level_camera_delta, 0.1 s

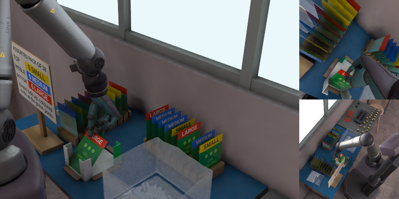R -165 612 912, -35 86 -38, 66 51 55, 0, tips 16 38 124, 16 58 125, 6 45 64, -10 42 58, -22 42 52. Base. Camera 707, 0 48 88, 100 -1 0

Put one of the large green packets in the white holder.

R512525511502494491515t499487500i499511500m500498503r500497503l500499503
